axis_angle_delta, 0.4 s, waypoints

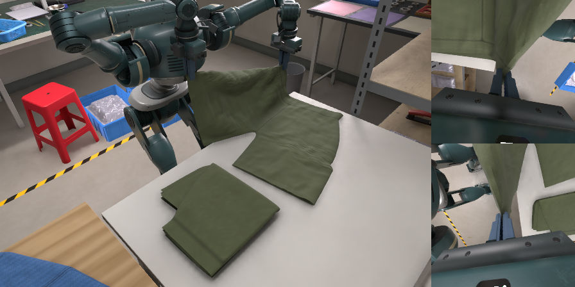R 312 -142 1052, -3 1 -100, 100 1 -3, 3. L 352 293 939, -3 0 -100, -100 1 3, 7. Base. Camera 1043 -703 1525, -58 51 -63, 69 72 -4

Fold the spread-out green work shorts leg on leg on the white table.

right position: 5.5 0.0 1.6; rotation: -0.22 0.97 0.05 0.7; gripper: 0.5
left position: 3.7 0.0 2.1; rotation: 0.36 0.93 0.00 0.7; gripper: 0.4
